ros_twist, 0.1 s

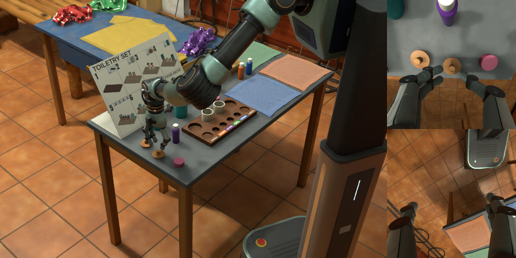R 293 -398 205, 0 0 -100, 0 100 0, 126, tips 0 -75 146, 12 74 147, -12 74 147. L 295 524 63, 0 0 -100, -90 -43 0, 31, tips 0 25 146, 12 -23 147, -12 -23 147. Base. Camera -974 910 1117, 74 -31 -60, -38 -93 1

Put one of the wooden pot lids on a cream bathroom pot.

right_twist: {linear: {x: 0.000, y: 0.000, z: 0.000}, angular: {x: 0.00, y: 0.00, z: 0.00}}
right_gripper: {position: 0.126}
right_thumb: {thumb_x: 0.000, thumb_y: 0.000, thumb_z: 0.000}
right_index: {index_x: 0.000, index_y: 0.000, index_z: 0.000}
right_middle: {middle_x: 0.000, middle_y: 0.000, middle_z: 0.000}
left_twist: {linear: {x: 0.000, y: 0.003, z: -0.009}, angular: {x: 0.00, y: 0.00, z: 0.00}}
left_gripper: {position: 0.031}
left_thumb: {thumb_x: 0.000, thumb_y: 0.000, thumb_z: 0.000}
left_index: {index_x: 0.000, index_y: 0.000, index_z: 0.000}
left_middle: {middle_x: 0.000, middle_y: 0.000, middle_z: 0.000}
cmd_vel: {linear: {x: 0.000, y: 0.000}, angular: {z: 0.00}}
